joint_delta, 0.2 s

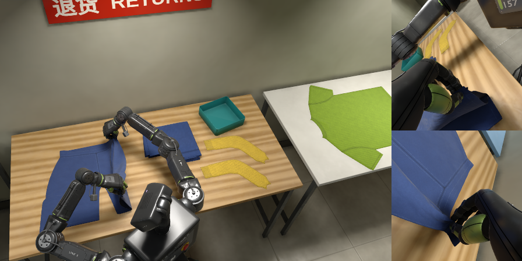R joints 87 28 -66 42 84 -74 -52, 684 -268 100, 12 -24 -96, 54 83 -14, 0, tips 16 44 122, 19 60 125, 4 57 125, -12 53 122, -28 55 109. L joints 86 24 -66 100 120 -79 -42, 347 -34 172, -7 -12 -99, 51 85 -14, 0, tips 15 -44 122, 20 -59 125, 5 -59 125, -13 -53 122, -28 -54 109. Torso joints 296. Base. Camera -403 424 1673, 38 -52 -77, -74 -66 8

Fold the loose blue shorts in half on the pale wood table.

R506491498491496499499500t503525487i501483494m500492497r500501500l500501500 L495521513488515476477500t504476488i500517493m500509496r500500500l500500500
